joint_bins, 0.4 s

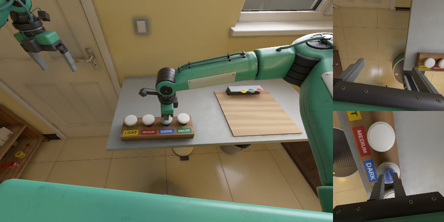R joints 101 13 -107 105 90 -73 -6, 505 44 111, 11 2 -99, 98 14 11, 20. L joints 115 69 -97 97 -79 105 -151, 544 465 310, 0 0 -100, 0 -100 0, 110. Torso joints 654. Base. Camera 133 10 581, 65 6 -76, 9 -100 0

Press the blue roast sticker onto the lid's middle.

123 126 128 116 148 125 112 46 128 128 128 128 128 128 128 255 128 128 128 128
